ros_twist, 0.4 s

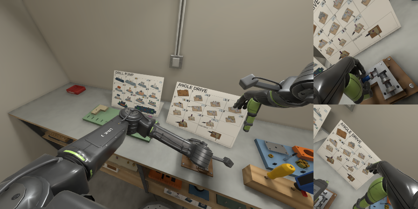R 456 -193 314, 0 0 -100, 100 0 0, 96, tips 15 -12 123, 21 106 124, 4 106 125, -13 107 122, -28 104 102. L 413 -86 28, -1 1 -100, -100 1 1, 12, tips 17 -27 106, 18 -65 107, 7 -44 74, -10 -40 66, -21 -40 59. Base. Head 18 40. Camera 104 24 597, 73 23 -64, 30 -95 0

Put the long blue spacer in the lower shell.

right_twist: {linear: {x: 0.000, y: 0.000, z: 0.000}, angular: {x: 0.00, y: 0.00, z: 0.00}}
right_gripper: {position: 0.096}
right_thumb: {thumb_x: 0.000, thumb_y: 0.000, thumb_z: 0.000}
right_index: {index_x: 0.000, index_y: 0.000, index_z: 0.000}
right_middle: {middle_x: 0.000, middle_y: 0.000, middle_z: 0.000}
right_ring: {ring_x: 0.000, ring_y: 0.000, ring_z: 0.000}
right_little: {little_x: 0.000, little_y: 0.000, little_z: 0.000}
left_twist: {linear: {x: 0.000, y: -0.002, z: 0.000}, angular: {x: 0.00, y: 0.00, z: 0.00}}
left_gripper: {position: 0.012}
left_thumb: {thumb_x: 0.000, thumb_y: 0.000, thumb_z: 0.002}
left_index: {index_x: 0.000, index_y: 0.000, index_z: 0.000}
left_middle: {middle_x: 0.000, middle_y: 0.000, middle_z: 0.000}
left_ring: {ring_x: 0.000, ring_y: 0.000, ring_z: 0.000}
left_little: {little_x: 0.000, little_y: 0.000, little_z: 0.000}
cmd_vel: {linear: {x: 0.000, y: 0.000}, angular: {z: 0.000}}
head: {pan: 0.00, tilt: 0.00}
